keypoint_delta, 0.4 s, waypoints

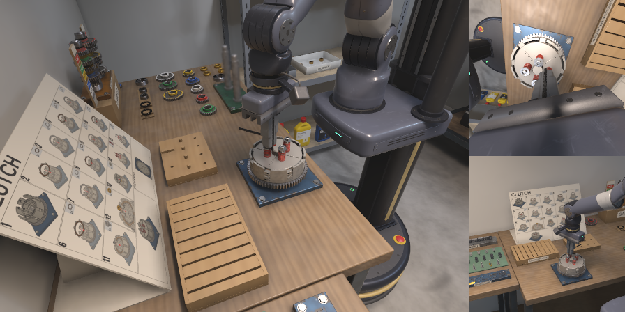R 47 350 483, 0 100 -1, -69 -1 -73, 4. Base. Camera 1344, -5 63 78, 100 8 0

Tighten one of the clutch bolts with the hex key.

R500500498502500488498500512 B500500500
